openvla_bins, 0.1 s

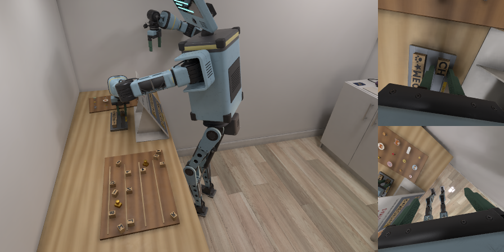R -239 -558 1707, -2 83 56, 40 -50 77, 110. L -440 -87 1587, -2 83 55, 97 -13 22, 32. Base. Camera 849, 2 -83 -56

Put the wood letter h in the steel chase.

128 128 128 128 128 128 255 128 128 128 128 128 128 88 128 128 128
